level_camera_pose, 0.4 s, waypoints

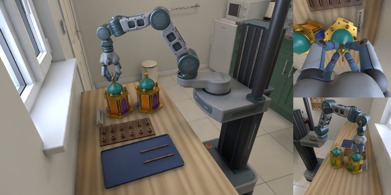R -231 485 1006, -1 100 1, -79 -1 62, 30, tips 0 -25 157, 25 0 157, 0 24 157, -25 0 157. Base. Camera 730, -4 54 84, 100 7 0
R442621501499600501421499562030t500500500i500500500m500500500r500500500 B500500500

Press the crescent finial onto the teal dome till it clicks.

R443613501500600500421500562069t500482501i519500501m500520501r480500500
